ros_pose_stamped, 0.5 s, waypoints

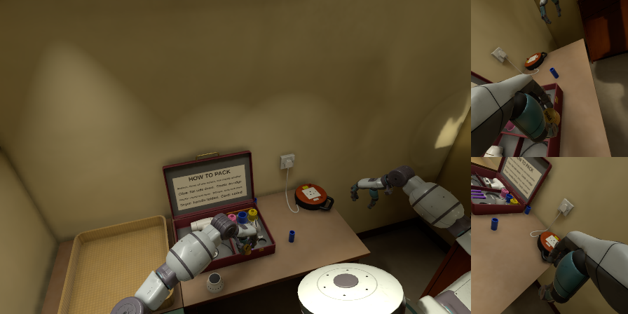R 709 -520 226, 1 0 -100, 90 44 1, 58, tips 22 19 153, 30 97 155, 5 97 155. L 669 104 142, 0 0 -100, -49 87 1, 34, tips 22 -31 153, 30 -86 154, 6 -85 155. Base. Camera -149 355 1249, 80 -20 -57, -27 -96 -3
right_pose: {position: {x: 0.7087, y: -0.5202, z: 0.2255}, orientation: {x: 0.531, y: 0.847, z: 0.002, w: 0.005}}
right_gripper: {position: 0.0576}
right_thumb: {thumb_x: 0.0216, thumb_y: 0.0187, thumb_z: 0.1535}
right_index: {index_x: 0.0299, index_y: 0.0967, index_z: 0.1546}
right_middle: {middle_x: 0.0054, middle_y: 0.0967, middle_z: 0.1548}
left_pose: {position: {x: 0.6689, y: 0.1040, z: 0.1424}, orientation: {x: 0.251, y: -0.968, z: -0.003, w: 0.001}}
left_gripper: {position: 0.0345}
left_thumb: {thumb_x: 0.0216, thumb_y: -0.0308, thumb_z: 0.1532}
left_index: {index_x: 0.0298, index_y: -0.0863, index_z: 0.1543}
left_middle: {middle_x: 0.0058, middle_y: -0.0850, middle_z: 0.1548}
base: {forward: 0.0000, left: 0.0000, turn_left: 0.000}

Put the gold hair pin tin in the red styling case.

right_pose: {position: {x: 0.7094, y: -0.5200, z: 0.2255}, orientation: {x: 0.531, y: 0.847, z: 0.003, w: 0.005}}
right_thumb: {thumb_x: 0.0217, thumb_y: 0.0188, thumb_z: 0.1535}
right_index: {index_x: 0.0298, index_y: 0.0968, index_z: 0.1546}
left_pose: {position: {x: 0.7467, y: 0.0071, z: 0.1060}, orientation: {x: 0.481, y: -0.877, z: 0.000, w: 0.000}}
left_gripper: {position: 0.0192}
left_thumb: {thumb_x: 0.0225, thumb_y: -0.0401, thumb_z: 0.1512}
left_index: {index_x: 0.0298, index_y: -0.0812, index_z: 0.1533}
left_middle: {middle_x: 0.0058, middle_y: -0.0810, middle_z: 0.1528}
base: {forward: 0.0000, left: -0.0002, turn_left: 0.000}
